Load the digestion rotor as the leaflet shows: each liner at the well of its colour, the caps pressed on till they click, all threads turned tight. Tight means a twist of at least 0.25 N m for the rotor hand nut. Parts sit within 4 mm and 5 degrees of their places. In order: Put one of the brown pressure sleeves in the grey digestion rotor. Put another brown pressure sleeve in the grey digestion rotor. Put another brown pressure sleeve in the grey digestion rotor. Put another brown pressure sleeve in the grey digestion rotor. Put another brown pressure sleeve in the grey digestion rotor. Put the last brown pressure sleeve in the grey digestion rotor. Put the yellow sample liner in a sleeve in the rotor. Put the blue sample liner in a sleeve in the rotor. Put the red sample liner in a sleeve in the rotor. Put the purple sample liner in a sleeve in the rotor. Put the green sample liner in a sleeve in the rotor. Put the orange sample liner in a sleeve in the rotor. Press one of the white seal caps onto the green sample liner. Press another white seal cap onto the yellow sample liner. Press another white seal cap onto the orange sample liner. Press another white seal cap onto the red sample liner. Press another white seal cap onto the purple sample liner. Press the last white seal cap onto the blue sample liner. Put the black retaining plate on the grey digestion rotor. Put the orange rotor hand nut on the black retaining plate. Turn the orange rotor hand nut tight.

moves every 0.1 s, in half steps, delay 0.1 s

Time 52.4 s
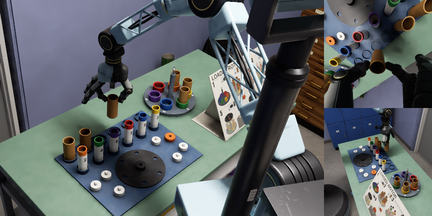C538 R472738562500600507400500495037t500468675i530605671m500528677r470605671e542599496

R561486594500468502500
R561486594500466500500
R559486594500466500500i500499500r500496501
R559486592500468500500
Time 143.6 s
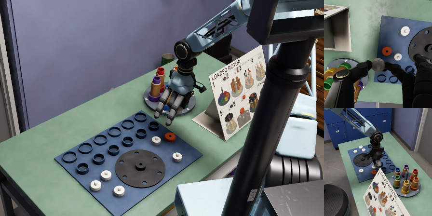C538 R538746566500600499438499422030t500473675i530601674m500526677r470601674e594596506

R508456601500466502500i500499500r500496502
R518458600502466500500
R531458597502468500500
R539460596500470500500i500498501
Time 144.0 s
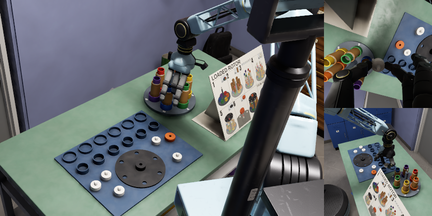C538 R538736587500600499460499409030t500473675i530598675m500526677r470596676e600605513

R545472597500476500500
R541490590502482500500
R528520561502490500500
R513542527
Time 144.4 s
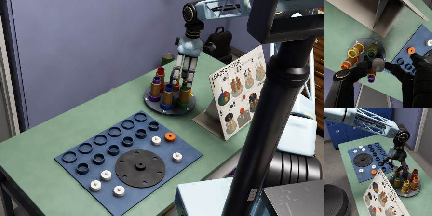C538 R547730607499600498477498403030t500473675i530596676m500526677r470595677e603615518

R503544506
R500530502
R500518500
R500512500
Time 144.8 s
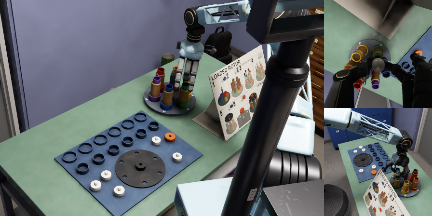C538 R548738611499600498479498402030t500473675i530596676m500526677r470595677e603621522

hold
hold
hold
R498508498502500500500
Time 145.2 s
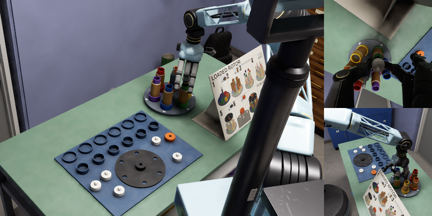C538 R548740611499600499479499402030t500473675i530596676m500526677r470595677e603622522

R498516500504500500500
R500520500
R500520500
R500522498
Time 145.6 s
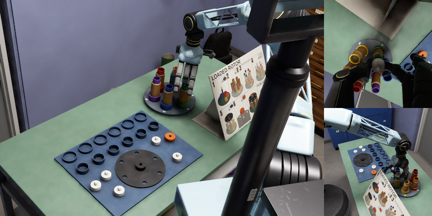C538 R548743611499600500478500402030t500473675i530596676m500526677r470595677e603622522

R500522498
R500524500
R500526500
R500534500
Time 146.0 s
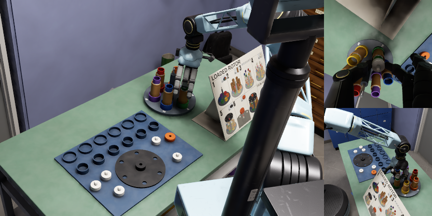C538 R548746611499600501478501402030t500473675i530596676m500526677r470595677e602624523

R500538498
R500536498
R500534498
R500522498
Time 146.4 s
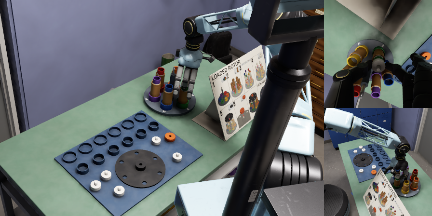C538 R548747611499600501478501402029t500474675i530596676m500527676r470595677e602625523

R500508498
R498498498e504500498
R498490498e504498498
hold
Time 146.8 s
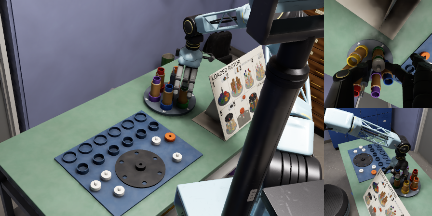C538 R548746611499600500479500402030t500473675i530596676m500527677r470595677e603625523

R500492500
hold
hold
hold
R500506500t500513496m500479493
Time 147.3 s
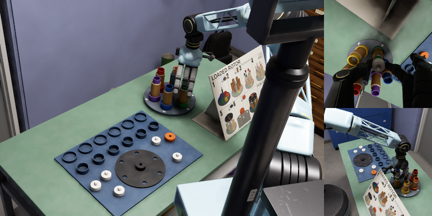C538 R548745611499600500479500402030t500473675i530596676m500527677r470595677e603624523

R500512500t500501500m500499500
R500510500t500499500m500501500
hold
R500492498t500499500
R500474498t500499500m500500499
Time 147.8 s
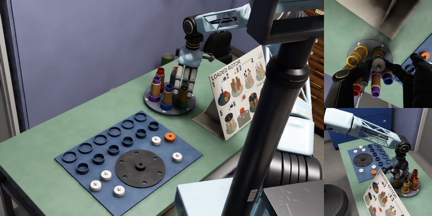C538 R548746611499600501478500402034t500472675i530596676m500529678r470595677e603625523

R501446494t500495500i500502499m500504500r500502499
R500428484500498500500t500489500i500515492m500509500r500516491
R495436451500496500500t500487500i500520487m500512501r500519489
R490458419500494500500t500487500i500520487m500511500r500519488
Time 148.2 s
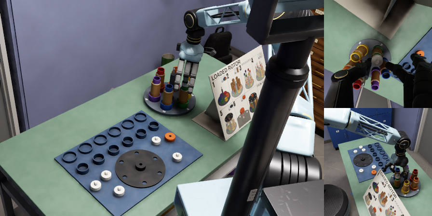C538 R548737610499600501479501402041t500468675i530599675m500532677r470598675e604618520

R488486398500492500500i500516488m500507500r500516489
R490508393498490500500i500511492m500504500r500512491
R490522393496490500500i500506495r500508493e515456467
R488522392498490500500i500503497e511460471
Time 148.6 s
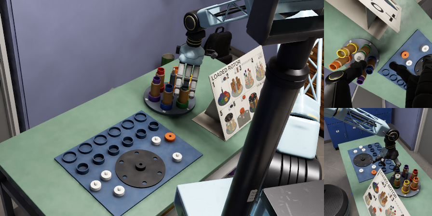C538 R546732590499600502484501401063t500456675i530622660m500542678r470621660e607604511

R488522392498490500500r500503497
R486520392498488500500i500503497
R488522392498488500500i500505496r500505496
R488522392498490500500r500505496
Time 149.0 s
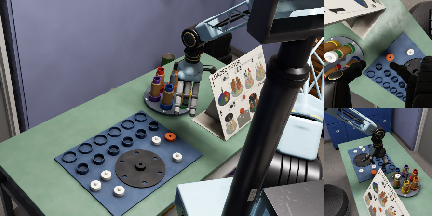C538 R544737568500600501492501400065t500455675i530621660m500543678r470620661e608595504

R488522392498490500500i500503497
R488522392498490500500
R490528395498490500500
R490536401498490502500
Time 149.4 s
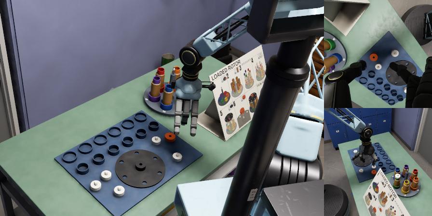C538 R542742545500600501500501400065t500455675i530625657m500543678r470624658e604587498

R490556417498492500500
R494574437498494500500
R495576465
R499562488
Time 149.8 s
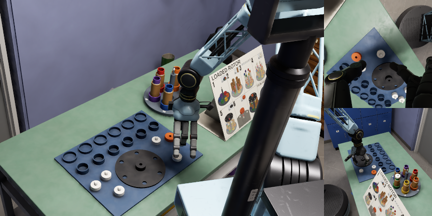C538 R540754527500600501506501400065t500455675i530625657m500543678r470623658e596587498

R502544498
R500530500
R500518500
R500510500
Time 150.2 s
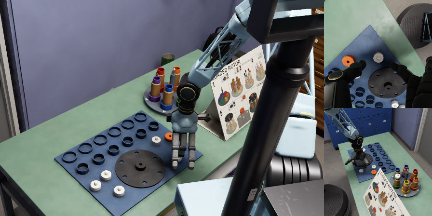C538 R540764526500600500506500400065t500455675i530625657m500543678r470623658e590593504

hold
hold
hold
R500512500t500503500m500497500
R500524500t500505500m500495500
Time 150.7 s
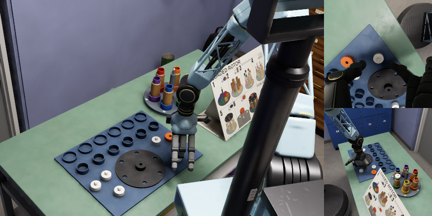C538 R540765526500600500506500400065t500455675i530625657m500543678r470623658e589594505

R500538500
R500542500t500505500m500495500e484532523
R500536500t500504500m500495500e486530521
R500528500500500500500t500504500e484520515
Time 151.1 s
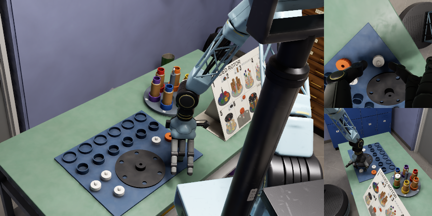C538 R540772526500600500506500400056t500459676i530625657m500538678r470623658e586599508

R500518500t500504500m500495500e485512507
R500512498t500504500m500496500e490506503
Rt500504500m500496500e494504501
Rt500504500m500496500
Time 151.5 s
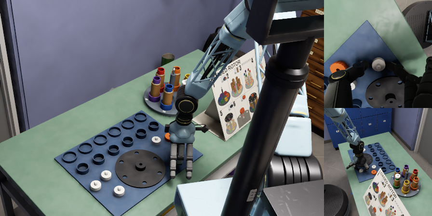C538 R540777526500600500506500400047t500463676i530625657m500533678r470623658e584602510

R500500500t500504500m500496500
Rt500504500m500496500
Rt500504500m500496500
Rt500504500m500496500
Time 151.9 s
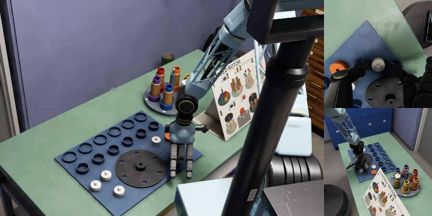C538 R540777526500600500506500400038t500467676i530625657m500529678r470623658e583602511

Rt500504500m500496500
R500498500t500505499i500499501m500492498r500501499
R500486500t500514496i500493506m500478492r500498502
R500470500t500523491m500464484r500494505
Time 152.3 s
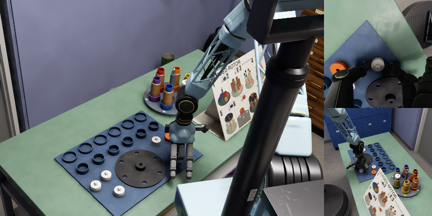C538 R540777526500600500506500400033t500470676i530624657m500526678r470623659e583602510

R500442504500502500500t500525490i500493506m500462482r500491507
R497422512498506500500t500527490i500492506m500462482r500491507
R491414535498516500500t500526490i500492506r500492506
R484418557500526500500i500492506r500492505
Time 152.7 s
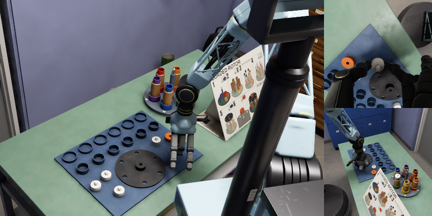C538 R539764527500600500503500400030t500472675i530615665m500525677r470614666e590595506

R481436566500534500500i500492505r500492505
R481456566500538500500i500492505r500493504
R484470563498538500500i500493504r500492504
R484476559500538500500i500492504r500493504
